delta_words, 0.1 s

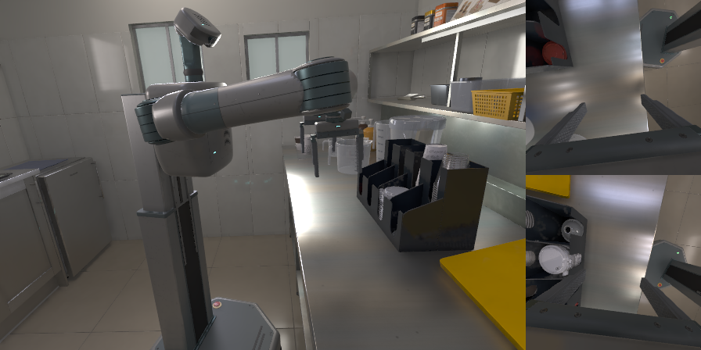R 233 284 907, 6 100 0, -100 6 3, 128. L 239 297 1295, 0 100 0, -100 0 3, 128. Base. Camera 494, -2 30 95, 100 6 0

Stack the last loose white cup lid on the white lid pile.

R left 23 up 13 away 1 tipleft 3 L right 0 tipaway 0 B500500500
